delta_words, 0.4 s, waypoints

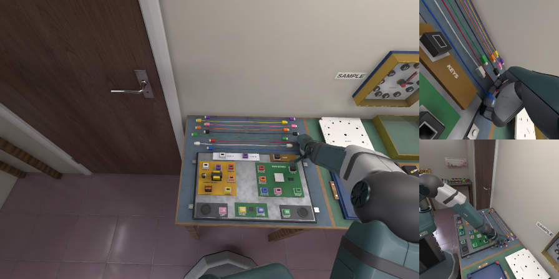R 402 760 407, 31 95 1, -1 -1 100, 2, tips 18 35 106, 18 60 107, 6 44 69. Base. Head 77 58. Camera 743, 0 85 52, 100 0 0

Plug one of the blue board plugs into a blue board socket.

R up 2 near 2 tipaway 0 close 2t504521486i505478486m500500495 B500500500 E499500
